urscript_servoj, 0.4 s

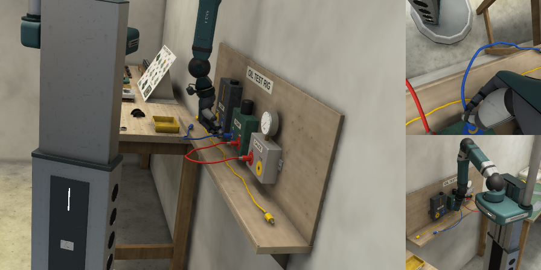R joints 83 56 125 -23 -133, 74 -431 91, -36 -73 -59, 54 35 -76, 0, tips 16 38 125, 17 56 126, 6 45 63. Torso joints 938. Base. Camera -1409 -560 584, 94 12 -32, 17 -98 13
servoj([1.4560, 0.9807, 2.1843, -0.4058, -2.3281])
rq_move(255)
set_thumb([0.016, 0.038, 0.125])
set_index([0.017, 0.056, 0.126])
set_middle([0.006, 0.045, 0.063])
set_torso([0.938])
set_base([0.000, 0.000, 0.0000])

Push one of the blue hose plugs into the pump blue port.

servoj([1.4462, 0.9806, 2.1373, -0.3562, -2.3189])
set_thumb([0.017, 0.058, 0.116])
set_index([0.020, 0.035, 0.117])
set_middle([0.006, 0.044, 0.063])
set_base([0.000, 0.000, -0.0001])
